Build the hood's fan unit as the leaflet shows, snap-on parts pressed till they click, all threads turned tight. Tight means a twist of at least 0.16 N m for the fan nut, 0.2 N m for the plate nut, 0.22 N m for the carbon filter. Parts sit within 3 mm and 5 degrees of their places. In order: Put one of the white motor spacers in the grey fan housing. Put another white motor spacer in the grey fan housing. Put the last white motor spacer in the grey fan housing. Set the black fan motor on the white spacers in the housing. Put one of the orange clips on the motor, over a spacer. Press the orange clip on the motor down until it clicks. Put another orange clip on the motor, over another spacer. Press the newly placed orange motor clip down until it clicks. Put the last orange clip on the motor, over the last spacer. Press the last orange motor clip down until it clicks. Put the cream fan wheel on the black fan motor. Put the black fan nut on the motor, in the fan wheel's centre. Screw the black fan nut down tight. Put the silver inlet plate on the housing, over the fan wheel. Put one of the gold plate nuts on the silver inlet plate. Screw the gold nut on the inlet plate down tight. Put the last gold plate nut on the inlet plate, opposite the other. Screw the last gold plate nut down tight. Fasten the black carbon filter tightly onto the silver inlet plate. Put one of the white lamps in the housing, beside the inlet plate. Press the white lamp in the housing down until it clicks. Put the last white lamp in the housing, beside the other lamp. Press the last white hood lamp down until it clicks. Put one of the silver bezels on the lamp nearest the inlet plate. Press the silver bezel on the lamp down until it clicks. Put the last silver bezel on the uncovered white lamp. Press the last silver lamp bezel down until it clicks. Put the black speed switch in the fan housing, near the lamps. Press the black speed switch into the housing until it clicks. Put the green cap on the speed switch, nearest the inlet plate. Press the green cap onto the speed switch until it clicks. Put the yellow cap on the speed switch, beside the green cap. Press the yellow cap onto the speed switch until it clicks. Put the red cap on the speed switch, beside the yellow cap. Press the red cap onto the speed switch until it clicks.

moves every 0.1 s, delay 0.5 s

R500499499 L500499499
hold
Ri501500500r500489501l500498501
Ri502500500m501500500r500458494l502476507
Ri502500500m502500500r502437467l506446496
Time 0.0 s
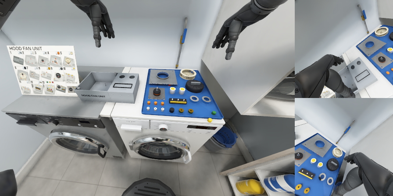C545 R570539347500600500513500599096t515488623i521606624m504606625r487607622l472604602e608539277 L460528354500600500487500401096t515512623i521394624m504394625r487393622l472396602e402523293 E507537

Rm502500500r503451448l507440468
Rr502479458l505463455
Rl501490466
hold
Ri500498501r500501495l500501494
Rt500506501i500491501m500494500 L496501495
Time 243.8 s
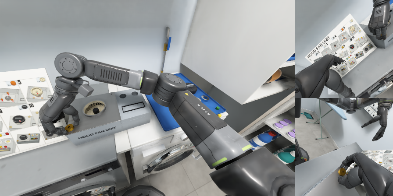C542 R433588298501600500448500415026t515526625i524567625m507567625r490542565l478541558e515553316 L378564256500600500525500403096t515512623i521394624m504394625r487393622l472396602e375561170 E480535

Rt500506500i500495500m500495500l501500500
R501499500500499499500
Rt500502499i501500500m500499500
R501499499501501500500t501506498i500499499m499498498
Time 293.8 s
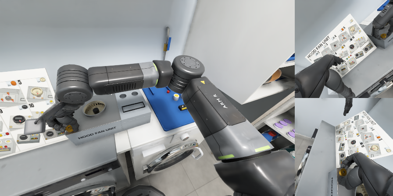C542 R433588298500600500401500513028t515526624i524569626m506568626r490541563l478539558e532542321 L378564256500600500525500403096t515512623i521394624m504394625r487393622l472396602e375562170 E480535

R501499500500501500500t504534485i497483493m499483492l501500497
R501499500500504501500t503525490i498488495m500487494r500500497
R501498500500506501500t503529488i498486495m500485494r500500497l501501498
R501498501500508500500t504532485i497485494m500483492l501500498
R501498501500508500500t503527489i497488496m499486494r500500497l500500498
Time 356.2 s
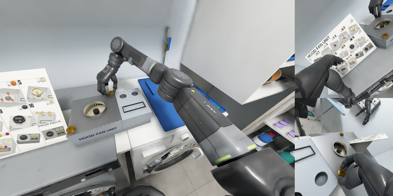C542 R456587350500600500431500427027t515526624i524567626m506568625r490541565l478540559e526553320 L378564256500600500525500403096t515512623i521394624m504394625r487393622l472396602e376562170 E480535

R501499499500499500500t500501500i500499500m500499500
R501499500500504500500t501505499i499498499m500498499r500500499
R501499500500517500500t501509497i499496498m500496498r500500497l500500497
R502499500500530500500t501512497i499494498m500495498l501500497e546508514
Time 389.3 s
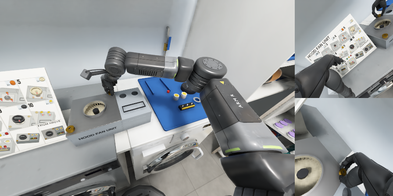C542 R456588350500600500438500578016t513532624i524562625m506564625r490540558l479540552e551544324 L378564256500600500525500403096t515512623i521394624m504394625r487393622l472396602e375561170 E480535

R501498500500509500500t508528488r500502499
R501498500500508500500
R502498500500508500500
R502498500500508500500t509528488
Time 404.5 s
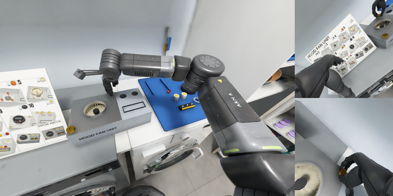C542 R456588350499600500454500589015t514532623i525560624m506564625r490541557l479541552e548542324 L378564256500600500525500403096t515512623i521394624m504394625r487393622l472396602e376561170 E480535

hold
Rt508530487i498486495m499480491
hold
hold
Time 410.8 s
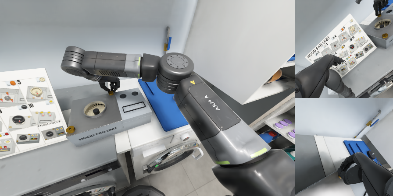C542 R456586351499600502552499585007t529543619i524565625m507566625r490541565l479539559e522540316 L379564255500600500525500403096t515512623i521394624m504394625r487393622l472396602e376561169 E480535

Rt504506500
R501498499500496501500t502502500
R502498499500489501500t502508498i499496499m499496499r500500499l500500499
R502498499500477500500t501502500i500499500m500499500r500499500l501500500e522495507
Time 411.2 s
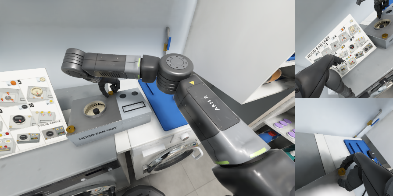C542 R456588350500600501552499586037t511517624i524569625m507570625r490541566l479539560e522540317 L378564256500600500525500403096t515512623i521394624m504394625r487393622l472396602e375561170 E480535

R502499499500464500500t501508499i499497500m500497500l500500499
R502499499500456500500t500498501i500501501m500501501r500500501l500500501e539496511
R503499500500453500500
R502498500500452500500
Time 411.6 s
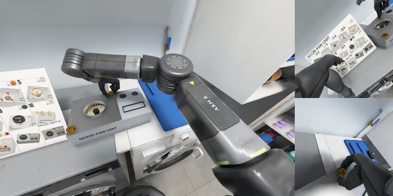C542 R456588350500600500549500587031t515523624i524569625m507570625r490541566l479539560e524540318 L378564256500600500525500403096t515512623i521394624m504394625r487393622l472396602e376561170 E480535

R502500499500452501500
R501499499500453501500e536511506
R502499500500453501500
R501498501500462501500
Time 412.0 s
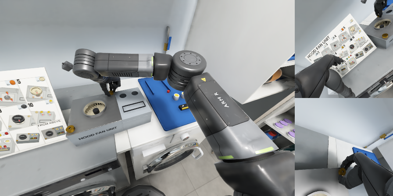C542 R456588350500600500503500600025t515528624i523567625m506567625r490540566l478539559e538539322 L378564256500600500525500403096t515512623i521394624m504394625r487393622l472396602e375561170 E480535

R501499501500479501500
hold
R501499499
hold
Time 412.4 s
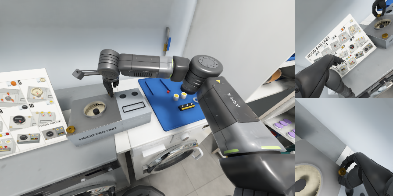C542 R456588350500600500443500582028t515526624i523568626m506568625r490540566l478539560e551543324 L378564256500600500525500403096t515512623i521394624m504394625r487393622l472396602e375561170 E480535

hold
R501499499
Rt500503500i500496500m500497500
R500499498500499500500t500505500i500494500m500495500
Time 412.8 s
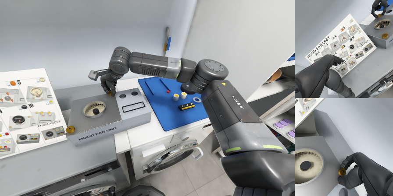C542 R456588350500600500423500564028t515526624i523568626m506568625r490540566l478539560e554546325 L378564256500600500525500403096t515512623i521394624m504394625r487393622l472396602e375561170 E480535

Rt500505500i500493500m500495500
Rt500504500i500499499m500500499
Rt500506498i499494498m500496498l501500499
Rt502522492i498487495m500488495r500500497l501500497
R501499499500501500500t504535484i497479493m499480492
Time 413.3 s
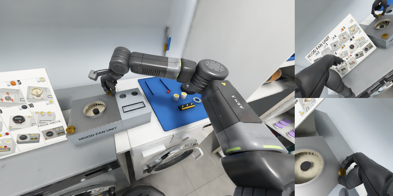C542 R456588350499600500424500565025t515527624i524566626m506567625r490540566l478539560e554546325 L378564256500600500525500403096t515512623i521394624m504394625r487393622l472396602e375561170 E480535

R501499499500503500500t505538480i496477491m499479490r500500497l501500497
R501498499500506500500m499479490r500500497l501500497
R502498500500507500500t506537481r500500497
R502498501500508500500t507535482i498480492m500480491r500500497l500500498
R503498501500508500500t508533485i498482493m501482492r500500497l500500498
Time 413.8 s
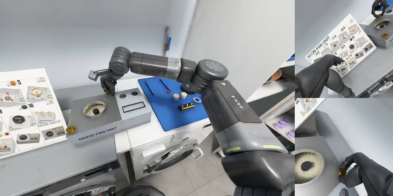C542 R456588350500600500423500564017t515532624i524563625m506565625r490540565l479539558e554546325 L378564256500600500525500403096t515512623i521394624m504394625r487393622l472396602e375561170 E480535

R502498501500508500500t507529487i498484494m502484493l500500498
R502499500500508500500t506525490i497486495m502487495r500501497l500501498
R502499500500508500500t506522491i497487495m501488495
R502499500500508500500t506520493i497489496m500489496l500501499
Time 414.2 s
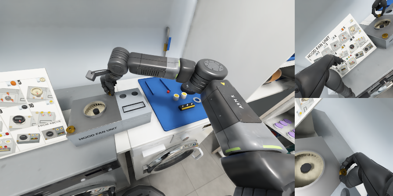C542 R456588350500600500428500569015t512533623i522561625m504564625r490540561l479539555e553545325 L378564256500600500525500403096t515512623i521394624m504394625r487393622l472396602e375561170 E480535

R502499500500508500500t507517494i497490496m500490496r500501499l500501499e493494499
R502499500500508500500i497490497m500489496
R502499500500508500500t508519493r499502499l500501499
R502499500500508500500t509524491i497487496m500486494
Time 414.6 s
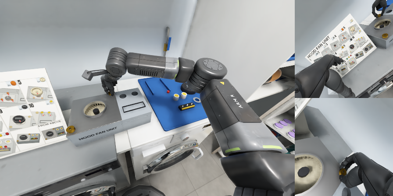C542 R456588350499600500435500576015t513533624i525561625m506564625r490540558l479540552e552544324 L378564256500600500525500403096t515512623i521394624m504394625r487393622l472396602e375561170 E480535

R503499500500508500500t510525490i497487495m500485494
Rt511525490
R502499500500503499500t511524491i496488495
hold
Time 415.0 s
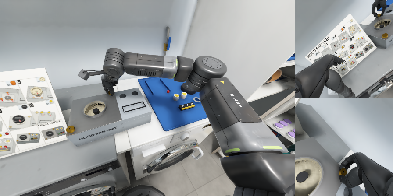C542 R456588350499600500444499583016t511532623i525561625m506565625r490542556l478541551e550542324 L378564256500600500525500403096t515512623i521394624m504394625r487393622l472396602e375561170 E480535

Rt512524491m499486494
hold
R503499500500503500500t512523491i496489496
R504499501500505500500t501520492i497489496m499485493
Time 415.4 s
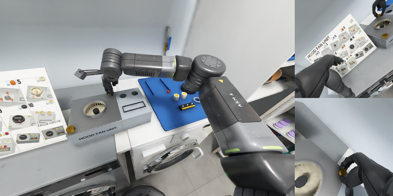C542 R456588350499600500449499586016t511532623i526560625m507565625r490543556l478542551e549542324 L378564256500600500525500403096t515512623i521394624m504394625r487393622l472396602e376561170 E480535

R504499501500507500500t500521492i497488496m499484493
R504499501500508500500t499522491i497487495m499482492
R505499501500508500500
R505499501500508500500
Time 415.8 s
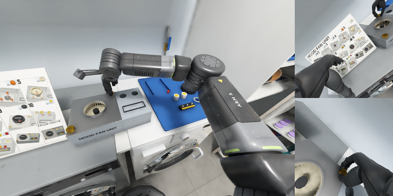C542 R456588349500600500450500586012t521535623i524559625m506565625r490543556l478542551e549542324 L379564256500600500525500403096t515512623i521394624m504394625r487393622l472396602e376561170 E480535

R506498500500509499500t494515494i498490496m501486495
R507498500500509499500t493512495i498492497m501487495
R507498500499508499500t493510496m500487495
R507499501499508500500t493507497i498494498m500488496
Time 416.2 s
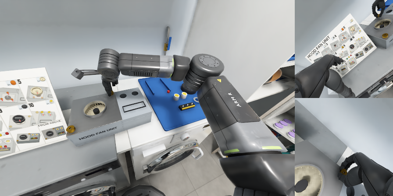C542 R456588349499600501458499591004t525541621i524557624m505564625r490543556l478542551e547541323 L379564256500600500525500403096t515512623i521394624m504394625r487393622l472396602e376561170 E480535

R507499501500508500500t492504498i499495498m500489496
R507499501500509500500t493503499i499497499m500490497
R507499500500507499500t493502500i499498499m499491497e494496498
Rt494502500e496494498
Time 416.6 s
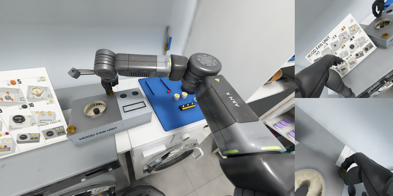C542 R456588349499600501466499594004t525542621i524556624m506565626r490543556l478542551e545541323 L379564255500600500525500403096t515512623i521394624m504394625r487393622l472396602e376561170 E480535

hold
Rt494502499m500492497
R507500500i499496499
Rt496502499i499497499m500494498
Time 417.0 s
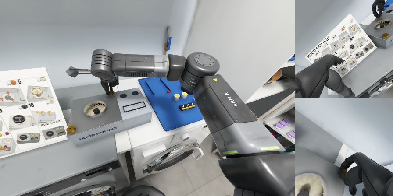C542 R456588349498600501475499597006t524540622i524557625m506566626r490543556l478542551e543540323 L379564255500600500525500403096t515512623i521394624m504394625r487393622l472396602e376561170 E480535

Rt499501500i500499500m500498500
Rt500501500i500500499m499500500
Rt499499500i500501500m499501500
Rt498499500i499500499m500502499
